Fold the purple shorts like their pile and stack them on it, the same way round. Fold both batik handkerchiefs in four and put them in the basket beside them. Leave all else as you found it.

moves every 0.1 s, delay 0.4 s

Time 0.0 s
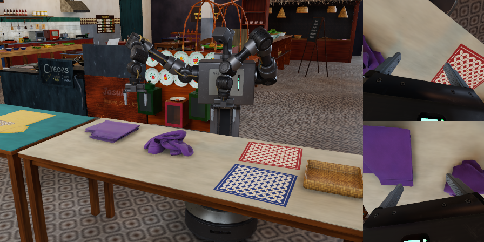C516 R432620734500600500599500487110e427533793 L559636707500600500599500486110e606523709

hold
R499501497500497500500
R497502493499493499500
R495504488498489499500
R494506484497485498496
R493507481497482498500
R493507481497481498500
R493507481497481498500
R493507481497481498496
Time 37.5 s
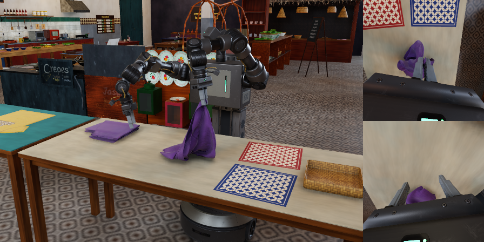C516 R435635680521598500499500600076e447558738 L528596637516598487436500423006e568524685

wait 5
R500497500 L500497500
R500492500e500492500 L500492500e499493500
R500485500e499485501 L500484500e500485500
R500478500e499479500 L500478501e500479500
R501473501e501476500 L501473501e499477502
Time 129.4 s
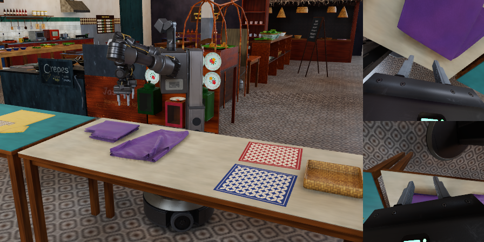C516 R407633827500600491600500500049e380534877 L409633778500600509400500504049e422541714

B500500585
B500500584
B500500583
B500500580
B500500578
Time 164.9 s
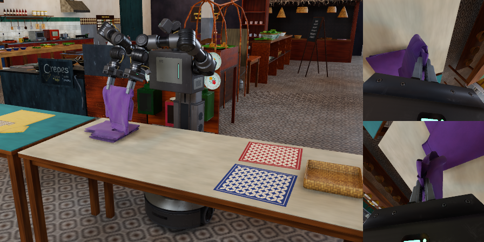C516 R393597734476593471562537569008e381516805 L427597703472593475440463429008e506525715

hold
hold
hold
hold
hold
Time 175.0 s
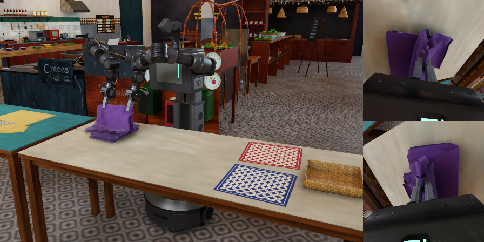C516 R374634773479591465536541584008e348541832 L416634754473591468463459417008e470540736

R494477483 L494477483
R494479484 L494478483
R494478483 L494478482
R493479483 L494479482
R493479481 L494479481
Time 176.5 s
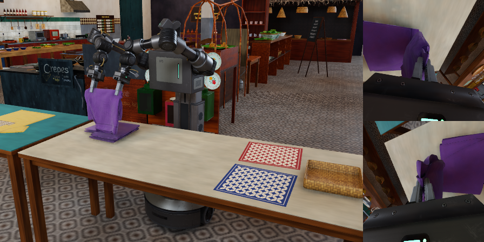C516 R364603745479591465536540584008e359526824 L405603725473591468462460417008e481525733

R498496494 L498496494
hold
hold
hold
hold
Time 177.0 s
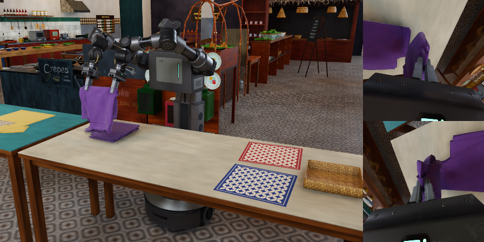C516 R360598735479591465536541584008e362525818 L401598715473591468462460417008e481524734

hold
hold
hold
hold
hold
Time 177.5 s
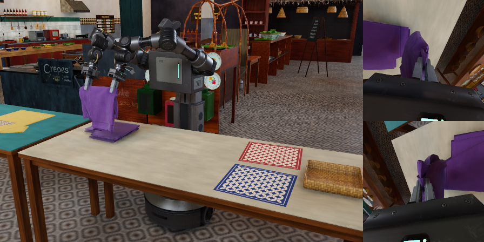C516 R360598735479591465536541584008e362525818 L401598715473591468462459417008e481524734

hold
hold
hold
hold
hold
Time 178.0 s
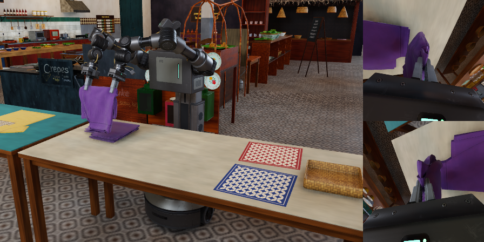C516 R360598735479591465536541584008e362525818 L401598715473591468463459417008e481524734

hold
hold
hold
hold
hold
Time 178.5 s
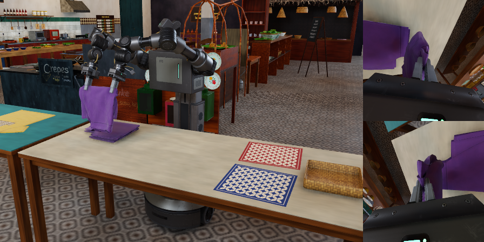C516 R360598735479591465536541584008e362525818 L401598715473591468463459417008e481524734

hold
hold
hold
hold
hold
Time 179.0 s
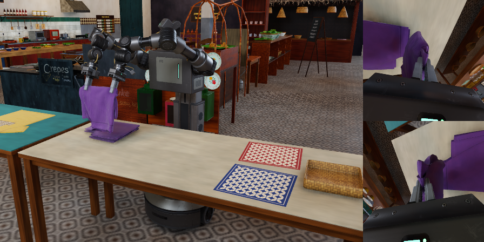C516 R360598735479591465536541584008e362525818 L401598715473591468462459417008e481524734

hold
hold
hold
hold
hold
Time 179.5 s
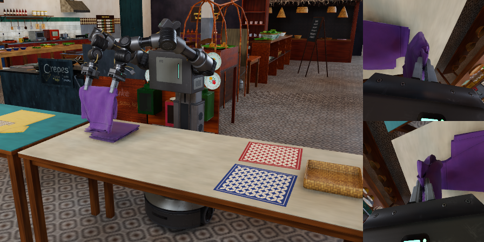C516 R360598735479591465536541584008e362525818 L401598715473591468462459417008e481524734

hold
hold
hold
hold
hold
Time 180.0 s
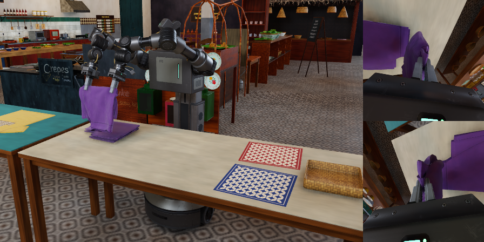C516 R360598735479591465536541584008e362525818 L401598715473591468462459417008e481524734

hold
hold
hold
hold
hold
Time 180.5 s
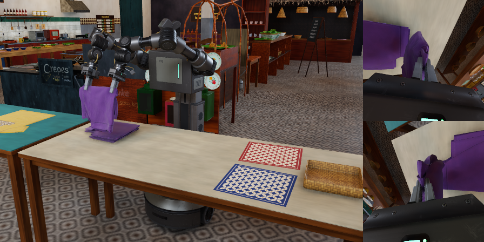C516 R360598735479591465536541584008e362525818 L401598715473591468462459417008e481524734

hold
hold
hold
hold
hold
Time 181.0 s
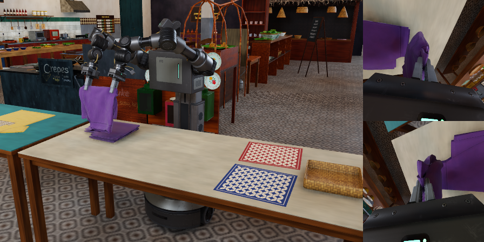C516 R360598735479591465536541584008e362525818 L401598715473591468462459417008e481524734

hold
hold
hold
hold
hold
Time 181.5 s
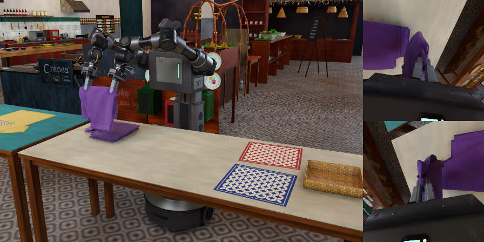C516 R360598735479591465536541584008e362525818 L401598715473591468462459417008e481524734

hold
hold
hold
hold
hold
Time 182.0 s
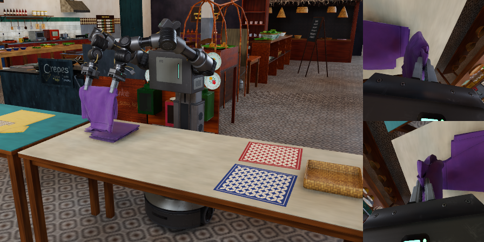C516 R360598735479591465536541584008e362525818 L401598715473591468462459417008e481524734

hold
hold
hold
hold
hold
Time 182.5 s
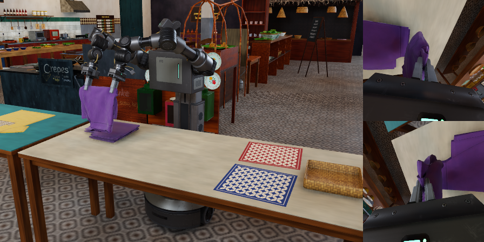C516 R360598735479591465536541584008e362525818 L401598715473591468462459417008e481524734

hold
hold
hold
hold
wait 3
R500504501499500501500 L500504501499499501500
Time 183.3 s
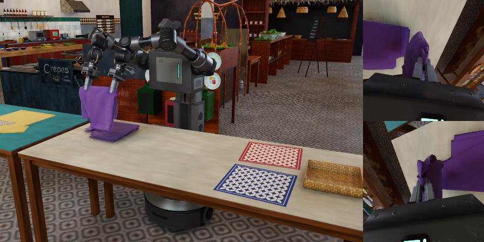C516 R360598735479591465536541584008e362525818 L401598715473591468462459417008e481524734

R500509502497500502500 L500509502497499502500
R500515504495500503500 L500515504495499502500
R500519505494500503500 L501518504494499503500
R500521506495500502500 L501521505495500503500
R501521506496500502500e491510507 L502520506496500503500
R502521506497499502500e493509505 L502521506497499502500
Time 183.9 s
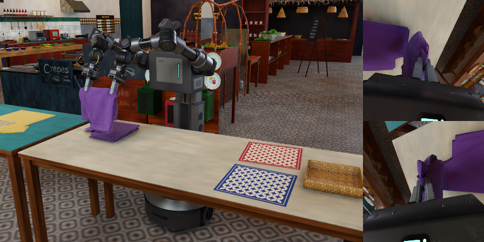C516 R360602735477589461535545582008e360528820 L401602716472589464464455418008e480526734

R502520506 L503520506
R502521507498500501500 L503521507498500501500
R502521507 L502521507498500501500
R502521508498500501500 L502521508498500501500
R502520509 L503520508
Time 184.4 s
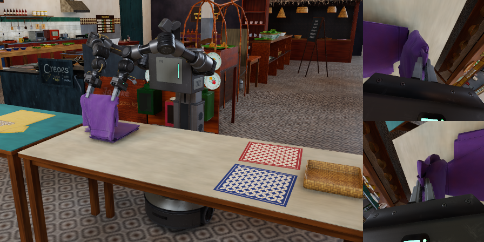C516 R361613738475586455533551579008e355534823 L402613719469585458467449421008e478531732

R503519510499500501500 L504519509499500500500e493508503
R504519511 L505518511499500500500
R504518513500500500500 L505518513
R505518514 L505517514501500500500
R505516515501500500500 L506517515
